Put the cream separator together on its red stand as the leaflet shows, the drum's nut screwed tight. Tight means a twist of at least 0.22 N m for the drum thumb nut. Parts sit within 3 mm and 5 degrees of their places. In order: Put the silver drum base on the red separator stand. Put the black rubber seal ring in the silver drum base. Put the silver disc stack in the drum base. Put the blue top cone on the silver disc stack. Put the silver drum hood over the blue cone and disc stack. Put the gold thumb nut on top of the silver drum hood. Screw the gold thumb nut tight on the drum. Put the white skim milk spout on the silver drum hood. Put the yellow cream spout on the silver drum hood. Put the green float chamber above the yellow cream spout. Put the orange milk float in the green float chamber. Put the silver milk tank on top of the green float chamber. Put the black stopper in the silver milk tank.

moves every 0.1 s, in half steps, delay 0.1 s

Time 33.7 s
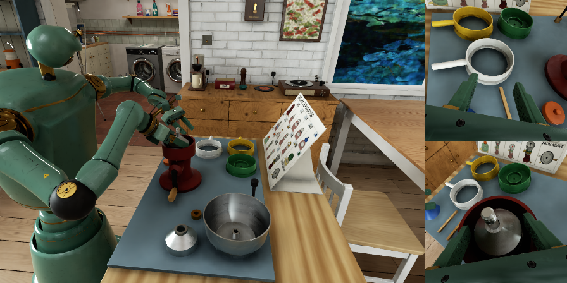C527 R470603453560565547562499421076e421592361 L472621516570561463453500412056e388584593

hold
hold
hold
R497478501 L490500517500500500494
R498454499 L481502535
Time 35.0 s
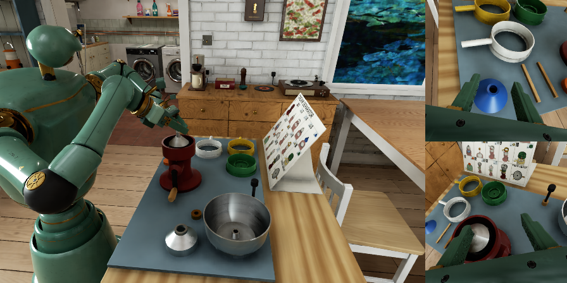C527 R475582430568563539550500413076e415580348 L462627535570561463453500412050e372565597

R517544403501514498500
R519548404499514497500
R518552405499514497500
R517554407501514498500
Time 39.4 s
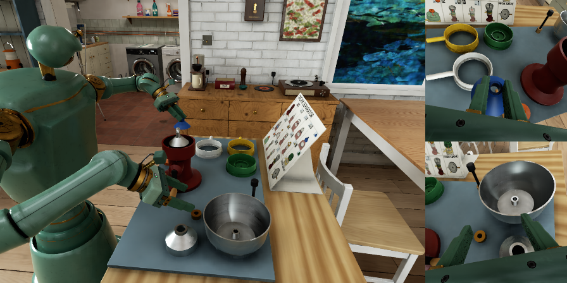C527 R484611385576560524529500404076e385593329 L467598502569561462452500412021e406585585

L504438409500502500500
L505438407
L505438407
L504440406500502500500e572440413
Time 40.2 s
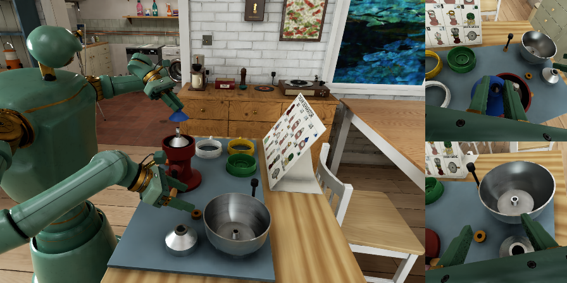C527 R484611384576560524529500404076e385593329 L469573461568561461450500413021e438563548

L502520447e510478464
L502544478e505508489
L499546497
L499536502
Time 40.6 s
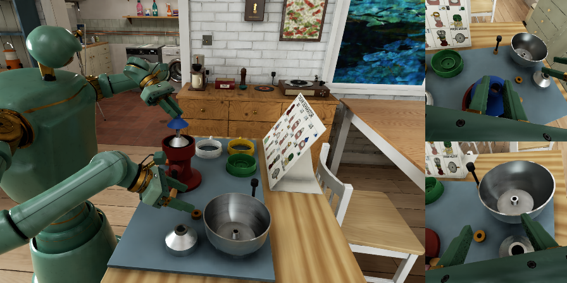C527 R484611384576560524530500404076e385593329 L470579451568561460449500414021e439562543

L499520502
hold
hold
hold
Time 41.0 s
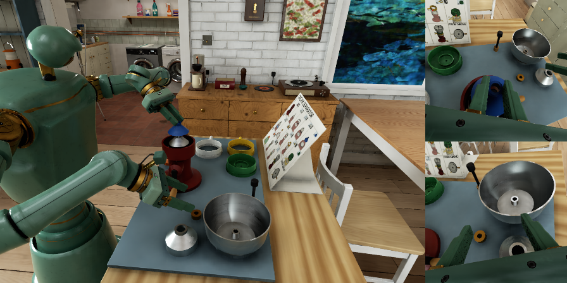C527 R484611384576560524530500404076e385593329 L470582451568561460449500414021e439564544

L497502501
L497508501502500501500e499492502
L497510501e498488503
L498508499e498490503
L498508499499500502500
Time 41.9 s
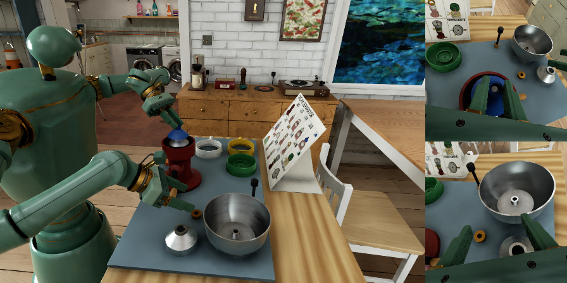C527 R484611384576560524530500404076e385593329 L470587451567562460449500414021e439564545

L498524499
L498522499
L497518501
hold
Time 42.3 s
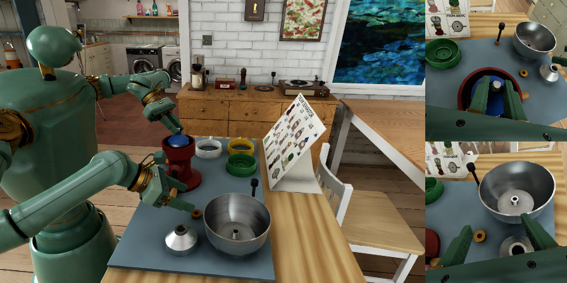C527 R484611384576560524530500404076e385593329 L470592451567562460449500414021e439567545

hold
L500500500500500500519
hold
hold
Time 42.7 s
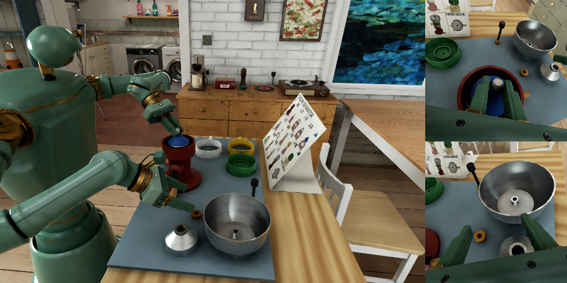C527 R484611384576560524530500404076e385593329 L470592451568562460449500414021e439567545

hold
hold
hold
hold
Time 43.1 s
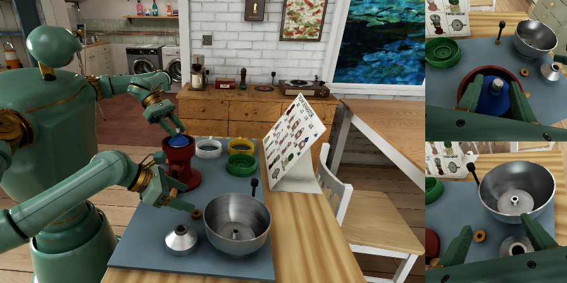C527 R484611384576560524530500404076e385594329 L470593451568562460449500414040e439567545

hold
R488510488498502503486 L487484506
R478522475497506505500 L476470516500502500500
R469530467499508506500 L472466530500512500500
R469536467498506508500 L475474541500526500500
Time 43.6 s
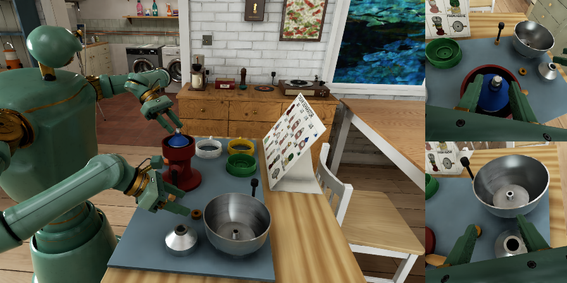C527 R480615380575563520526500403062e380592327 L466588455566562457446500416040e437565549

R480536476498506508500 L476496551500534500500
R491534485499506506500 L476520558498536499500
R497522493 L475532560498536499500
R499506497 L473534559500538500500
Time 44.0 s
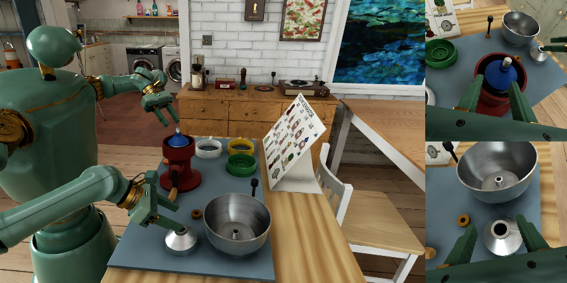C527 R477622376573566517523500403062e377593326 L461590466554561442426500432040e426573569

L475534555500536500500
L478532552498534499500
L481526542498528499500
L486518534498520499500
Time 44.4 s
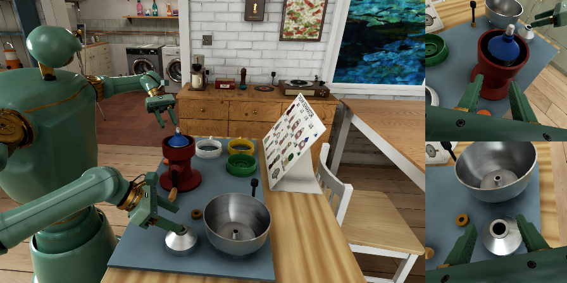C527 R477622376573566517523500403062e377593326 L456597477538560430412500452040e411578582

L491510518500512500500
L496504507
hold
hold
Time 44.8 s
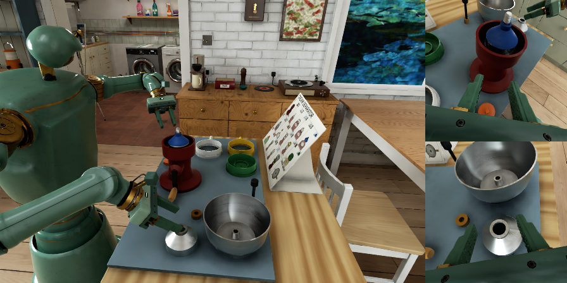C527 R477622376573566517523500403062e377593326 L455598480535560428410501457040e408578585

R506508501
R512520503
R514528504
R511528502
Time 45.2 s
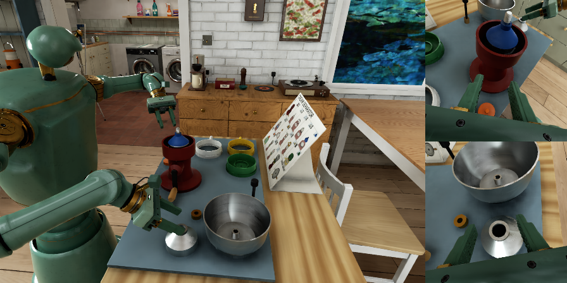C527 R479626376573566517523500403062e379595327 L455598480535560428410500457040e408578585

R504522500
R500516500
hold
R500502500
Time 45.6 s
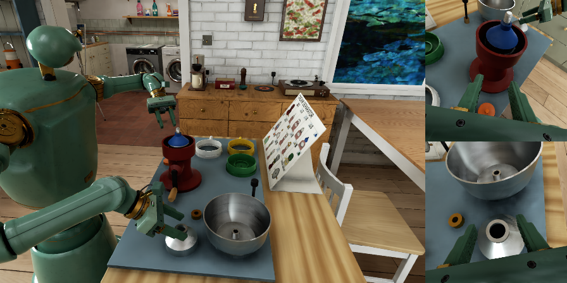C527 R480630376573566517523500403062e379597328 L455598480535560428410500457040e408578585

hold
hold
R497498501500500500464
hold
hold
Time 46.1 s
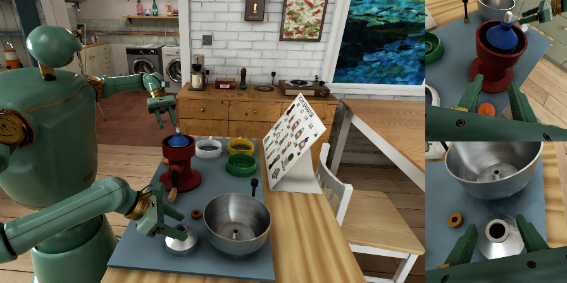C527 R480630376573566517523500403035e379597328 L455598480535560428410500457040e408578585

hold
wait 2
R499482502
R499464506
R497448520500498500500
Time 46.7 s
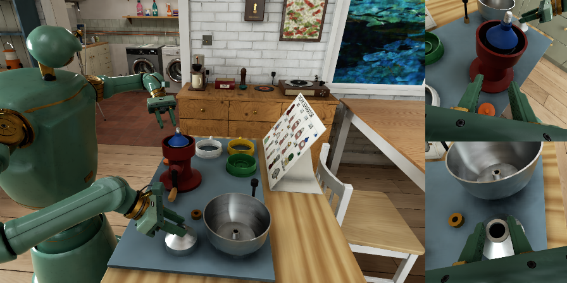C527 R480627377573566517523500403035e379596328 L455598480535560428410500457040e408578585

R495438535500496500500
R492430551498496499500
R491424565498496499500
R489424571500496500500
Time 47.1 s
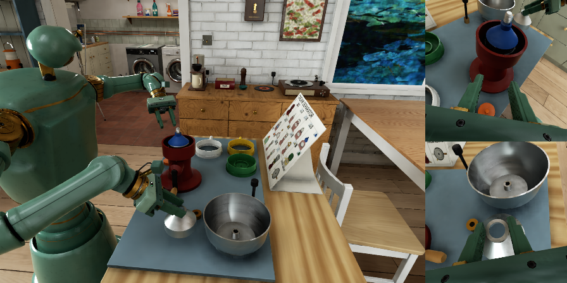C527 R479614385573566518525499403035e387593330 L455598480535560428410500457040e408578585

R490424574500494500500
R490424578e563470527
R490424578501496498500
R487426579500494500500
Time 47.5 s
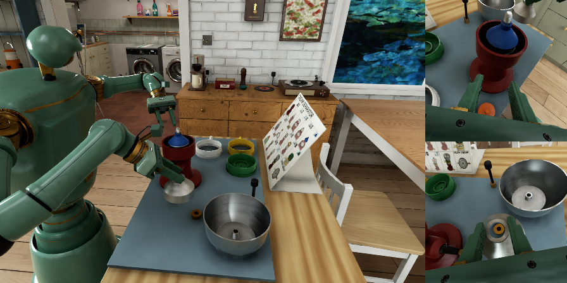C527 R477597401572566520528499404035e401587336 L455598480535560428410500457040e408578584

R488428577502494501500
R490428578502496501500
R490430581500496500500
R488430584501494498500e551430555
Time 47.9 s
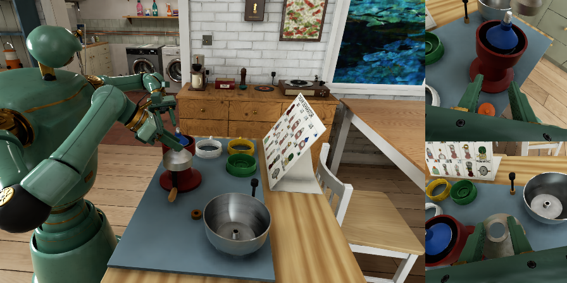C527 R475582418571566523531500405035e414576347 L455598480535560428410500457040e408578584

R486432585501494498500e542424554
R486434585501494498500e534420559
R488442589500494500500e532428566
R488464593e528440569
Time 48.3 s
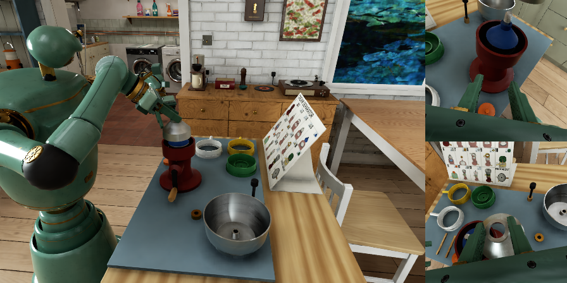C527 R472568437571566526535500406035e423560360 L455598480535560428410500457040e408578584

R488492589501496498500e522458563
R491530558501496498500e518500537 Le499494502
R494560525e509526508
R499568506e502528489
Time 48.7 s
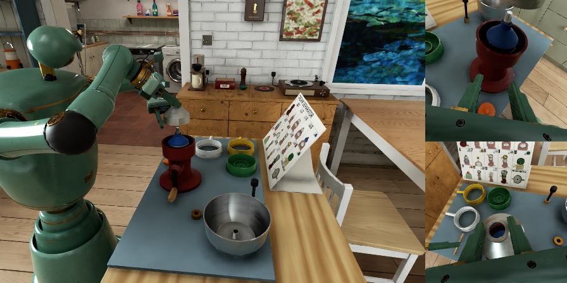C527 R470570453570566527537499407035e426557369 L455598480535560428410500457040e408578585

R500560500e500526488
R498546499e500520493
R497532501e500516496
R498516499
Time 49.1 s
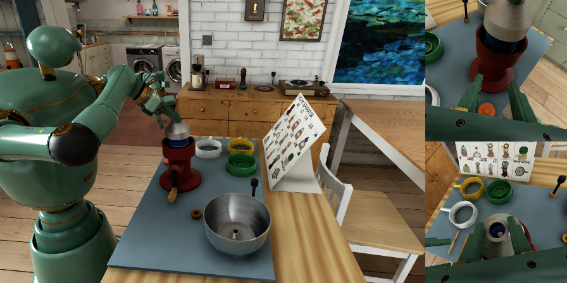C527 R470582453570566528537500407035e426562367 L455598480535560428410500457040e408577585

hold
hold
hold
R498506499
R501514498
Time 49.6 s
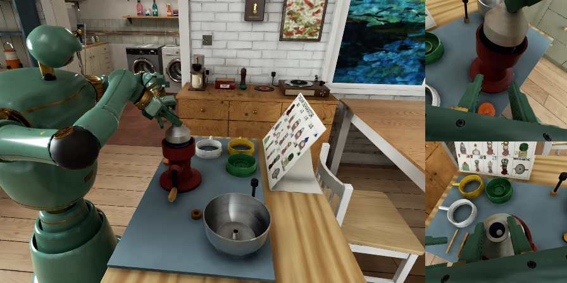C527 R470583453570566528537500407035e426563367 L455598480535560428410500457040e408577585

R501520498
R500522500502500501500e499506495
R498522499e497500493
R498520499e498500496
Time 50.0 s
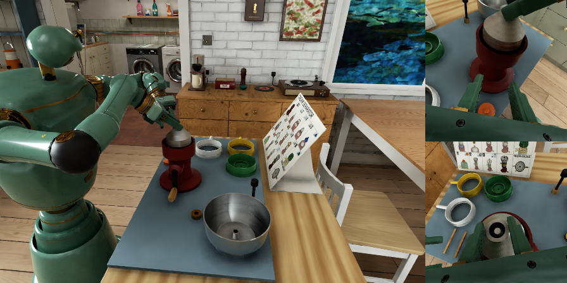C527 R471588453570566528537500407035e426564366 L455598480535560428410500457040e408577585

R497516501e499502497
R497514501
hold
hold
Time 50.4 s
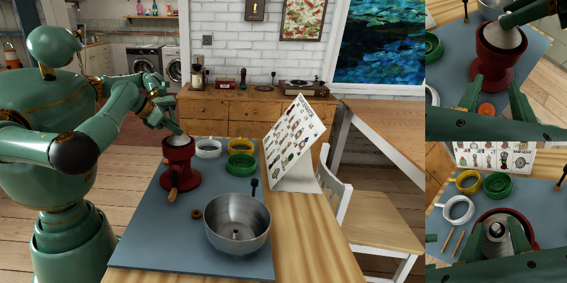C527 R471592453570566528537500407035e426565366 L455598480535560428410500457040e408578585

R498500499
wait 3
R500500500499500502517
hold
hold
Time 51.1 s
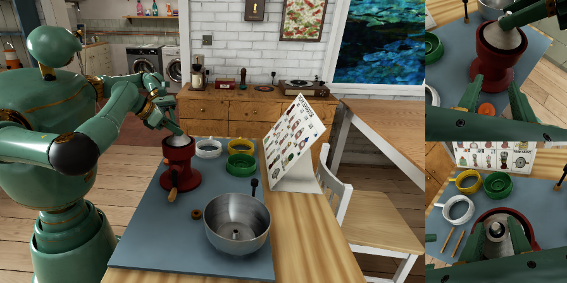C527 R471592453569567528537500407052e426565366 L455598480535560428410500457040e408578585

hold
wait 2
R487484494500500500506 L508490479489500495537
R477468488 L521482459476500490500
R483454478499504506500 L525478447469500486500
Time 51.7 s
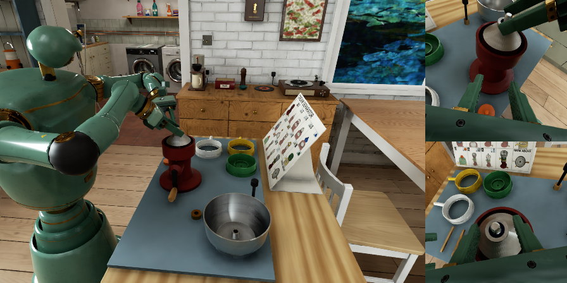C527 R469590452569567528537500407058e425563365 L456597477536555425410500457055e410580583

R500452465498508515500 L528476442467500485500
R519474442497512524500 L528478440466500484500
R536506419497516528500 L529484438466500484500
R541528410496516530500 L528494440471500487500
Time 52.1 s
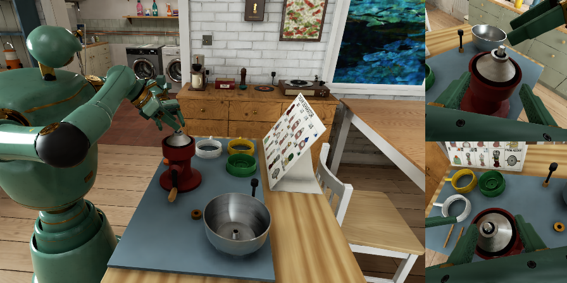C527 R471583442562575522530503405058e422559360 L462593464540532414410500457077e416589577

R540542412496516530500 L527502444478498489500
R537550417497516528500 L521508454488498493500
R535556420497516528500 L517508464
R532564426494518529500 L510504480
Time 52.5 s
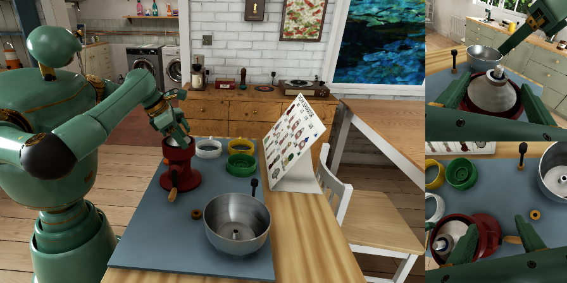C527 R480593423545588513518506402058e419562354 L468594453542518411410500457077e421599568

R528572431494518529500
R522580441497516528500
R517588449497516528500 L498500499
R512590461495516527500
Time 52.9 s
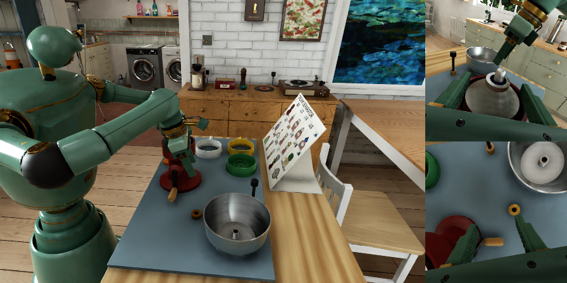C527 R485610409526596506504505400058e421568355 L469594452542518411410500457077e421600567

R508586475496514526500
R502576485496512521500
R499566490496512518500
R499554495496510514500
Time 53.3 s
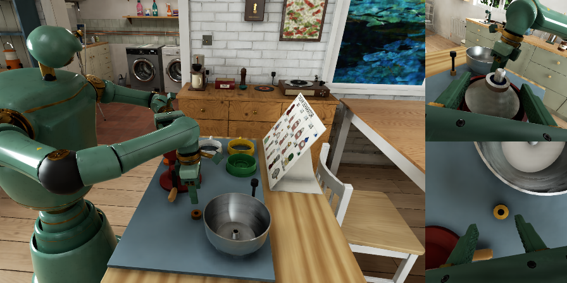C527 R487628403508600501493502400058e424574361 L469594451543518411410500457077e421600566

R497542498498506511500
R497522501499504506500
hold
hold
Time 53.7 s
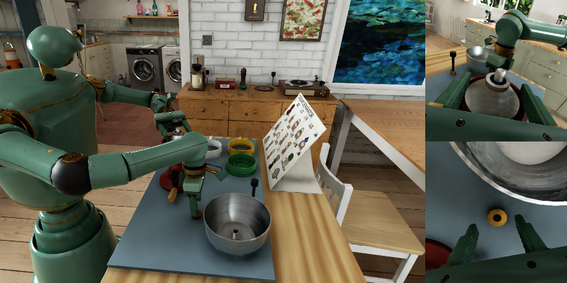C527 R487636403500600500489500401058e425576364 L469594451542518411410500457077e421600566

hold
R499510497
R500522496
R501528498
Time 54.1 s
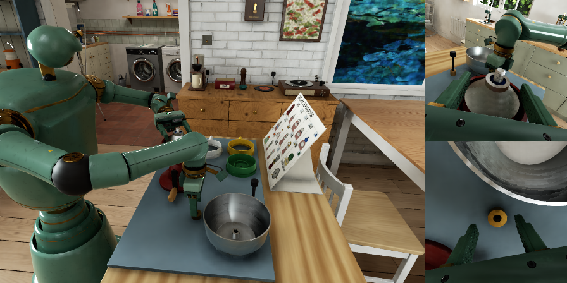C527 R486637402500600500489500401058e425578364 L469594451542518411410500457077e421600567

R501528498498500499500
R500522500
R500514500
R500506500
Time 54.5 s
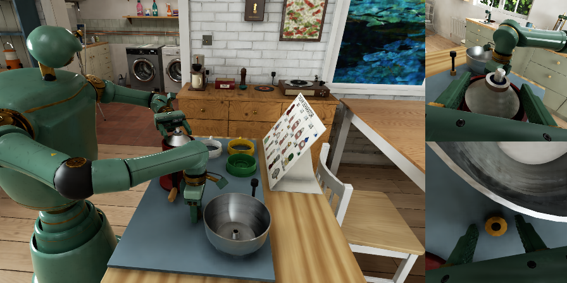C527 R487643402501600499489499401058e426580364 L469594451542518411410500457077e421600567

R498502499
hold
hold
R498498499500500500465
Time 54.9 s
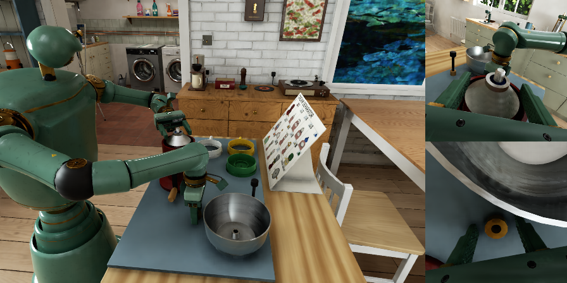C527 R487644402501600499489499401058e425581364 L469594451542518411410500457077e421600567

hold
R499498502
R499500502
hold
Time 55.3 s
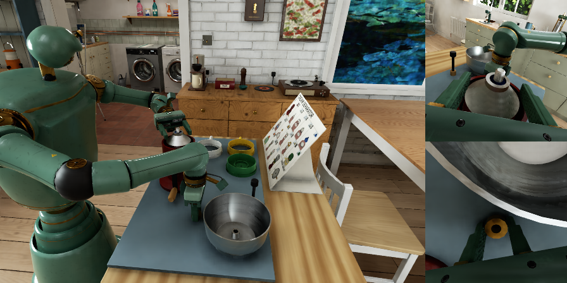C527 R487643402501600499489499401033e425581364 L469594451542518411410500457077e421600566

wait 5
R497482501500496500500
R497464501500490500500
R498444503500480500500
R496432507500472500500
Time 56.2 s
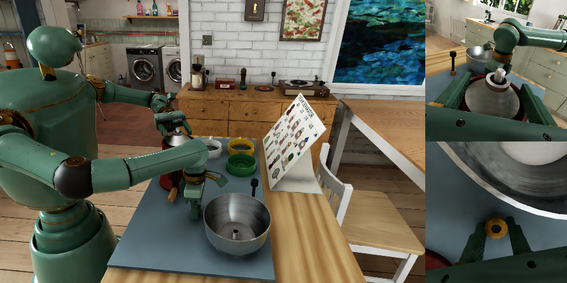C527 R487639402501600499494499400033e425576364 L469594451542518411410500457077e421600567

R495422511500466500500
R492420516499464502500
R490422524499464502500
R487424529500464500500
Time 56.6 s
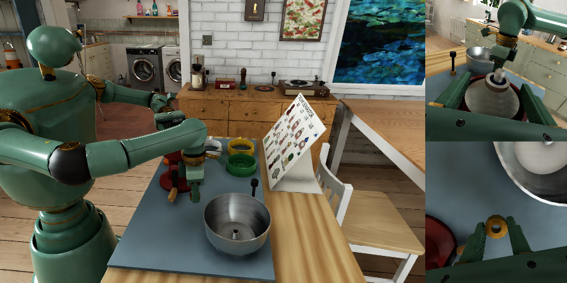C527 R486622405501600499519498402033e426566365 L469594451542518411410500457077e421600567

R486426534500462500500
R483430539500462500500
R482434545500464500500
R480438551500464500500
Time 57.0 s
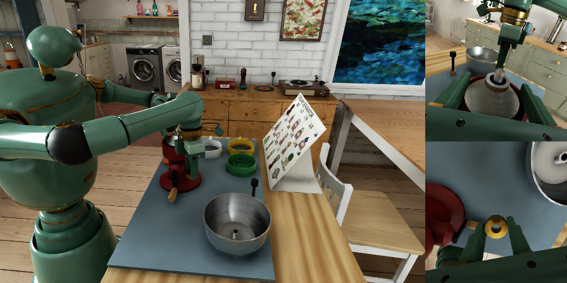C527 R483607413501600499546498411033e426556369 L469594451542518411410500457077e421600566

R478442555499464502500
R478446559501464503500
R477452561502464501500
R476454563500462500500
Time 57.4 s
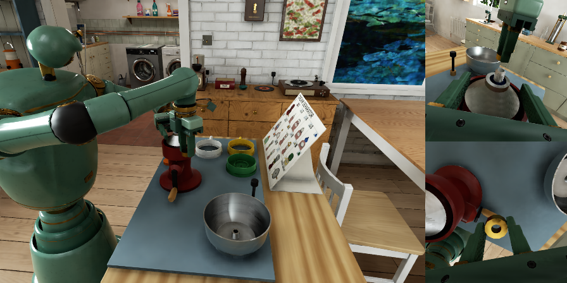C527 R478595425500600499568499427033e427548377 L469594451542518411410500457077e421600566

R475456564500462500500
R475458564500464500500
R474462566500464500500
R474466566500466500500
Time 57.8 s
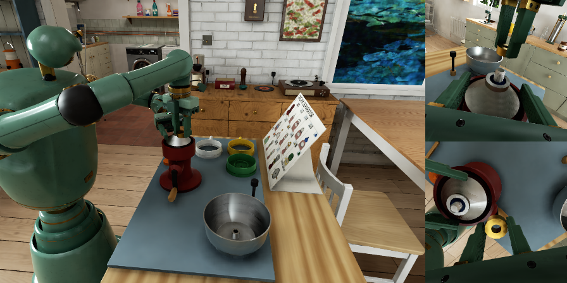C527 R473586439500600499586499449033e427542387 L469594451542518411410500457077e421600566

R477478561500470500500
R480492551502474501500e503504533
R488508530503480499500e507514516 Le501492503
R495520511500488500500
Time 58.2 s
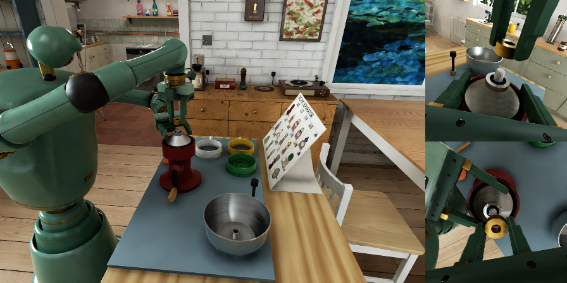C527 R469582452500600499595500469033e427541394 L469594451542518411410500457077e422599567

R498514503500496500500
R497506501
hold
R498498499
